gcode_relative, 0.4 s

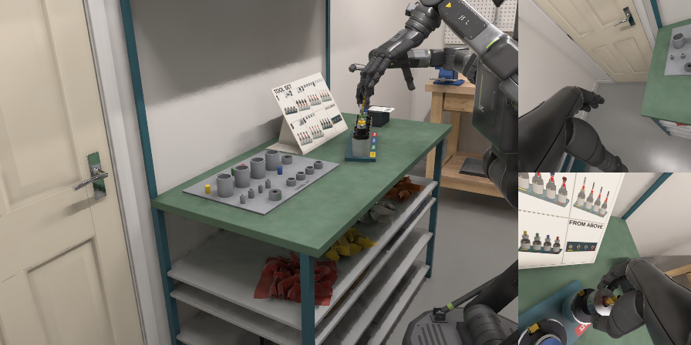R 371 -637 154, -3 9 -100, 31 -95 -10, 35, tips 15 21 124, 24 71 125, 6 72 125, -10 40 60, -21 40 54. L 406 290 423, 0 0 -100, -97 -25 0, 96, tips 15 12 123, 21 -106 124, 4 -106 125, -13 -107 122, -28 -104 102. Base. Camera 573 1453 668, 12 -92 -37, -99 -11 -5

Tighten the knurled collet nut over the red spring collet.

T1 G91 G1 X0.0 Y0.3 Z-0.4 A0.0 B-0.1 C-46.4 S19.9
T1 M100 (ring) 0.1 1.0 -1.5
T1 M100 (little) -0.4 1.5 -2.8
